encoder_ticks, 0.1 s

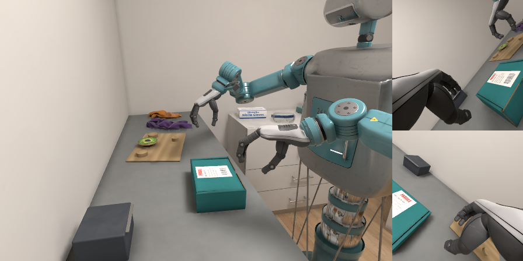R joints 56 51 -39 124 46 -96 58, 491 -247 180, 0 7 -100, 99 -12 0, 49, tips 15 15 124, 21 79 126, 4 79 126. L joints 63 57 -69 140 17 -61 64, 464 120 182, 42 -20 -88, -79 39 -47, 50, tips 15 -14 124, 21 -79 125, 4 -79 126. Torso joints 321. Base. Camera 715 587 443, -21 -92 -32, -97 23 -3
2681,2623,1606,3457,2566,955,2705,49,15,15,124,21,79,126,4,79,126,2760,2699,1264,3639,2243,1359,2771,50,15,-14,124,21,-79,125,4,-79,126,321,0,0,2048

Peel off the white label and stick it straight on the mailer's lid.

done
